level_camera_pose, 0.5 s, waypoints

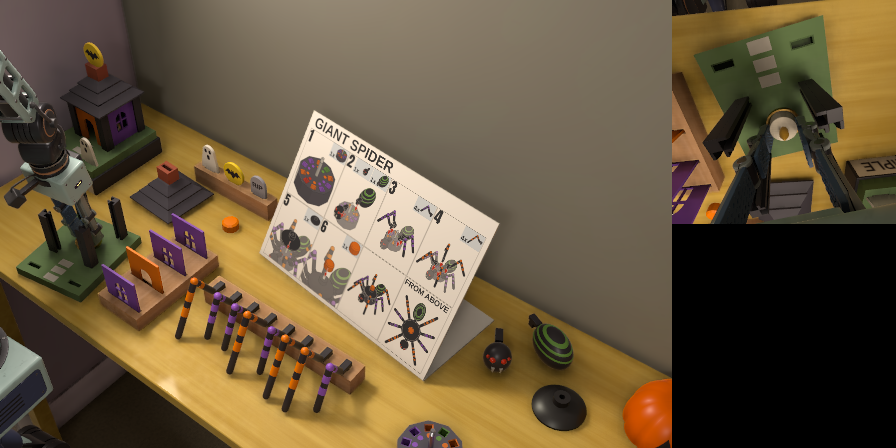R -466 1078 1144, 8 98 16, -88 0 48, 35. Base. Camera 1131, 0 68 73, 100 0 0
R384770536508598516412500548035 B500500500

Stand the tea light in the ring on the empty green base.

R384770536508598516412500548045
